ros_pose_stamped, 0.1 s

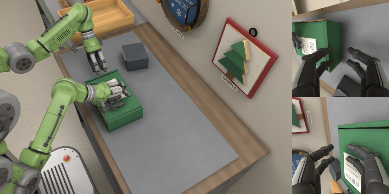R 470 -71 117, 82 -4 -57, -57 4 -82, 32, tips 19 -24 146, 18 24 147, -18 24 147, -18 -24 146. L 457 145 82, -1 -51 -86, 2 86 -51, 34, tips 19 25 146, 18 -25 146, -18 -25 147, -18 25 147. Base. Camera 225 -621 904, 33 51 -80, 86 -51 3
right_pose: {position: {x: 0.4699, y: -0.0713, z: 0.1172}, orientation: {x: -0.607, y: 0.647, z: -0.334, w: 0.319}}
right_gripper: {position: 0.0321}
right_thumb: {thumb_x: 0.0186, thumb_y: -0.0238, thumb_z: 0.1465}
right_index: {index_x: 0.0184, index_y: 0.0243, index_z: 0.1469}
right_middle: {middle_x: -0.0184, middle_y: 0.0239, middle_z: 0.1467}
right_ring: {ring_x: -0.0184, ring_y: -0.0237, ring_z: 0.1464}
left_pose: {position: {x: 0.4573, y: 0.1448, z: 0.0820}, orientation: {x: -0.011, y: -0.965, z: 0.264, w: 0.004}}
left_gripper: {position: 0.0340}
left_thumb: {thumb_x: 0.0189, thumb_y: 0.0253, thumb_z: 0.1461}
left_index: {index_x: 0.0184, index_y: -0.0247, index_z: 0.1463}
left_middle: {middle_x: -0.0184, middle_y: -0.0248, middle_z: 0.1465}
left_ring: {ring_x: -0.0184, ring_y: 0.0254, ring_z: 0.1467}
base: {forward: 0.0000, left: 0.0000, turn_left: 0.000}

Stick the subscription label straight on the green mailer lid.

right_pose: {position: {x: 0.4694, y: -0.0709, z: 0.1127}, orientation: {x: -0.608, y: 0.646, z: -0.335, w: 0.317}}
right_gripper: {position: 0.0394}
right_thumb: {thumb_x: 0.0186, thumb_y: -0.0238, thumb_z: 0.1471}
right_index: {index_x: 0.0184, index_y: 0.0313, index_z: 0.1479}
right_middle: {middle_x: -0.0184, middle_y: 0.0333, middle_z: 0.1480}
right_ring: {ring_x: -0.0184, ring_y: -0.0242, ring_z: 0.1471}
left_pose: {position: {x: 0.4577, y: 0.1433, z: 0.0573}, orientation: {x: -0.011, y: -0.965, z: 0.261, w: 0.003}}
left_gripper: {position: 0.0339}
left_index: {index_x: 0.0184, index_y: -0.0249, index_z: 0.1460}
left_middle: {middle_x: -0.0184, middle_y: -0.0250, middle_z: 0.1461}
left_ring: {ring_x: -0.0184, ring_y: 0.0250, ring_z: 0.1466}
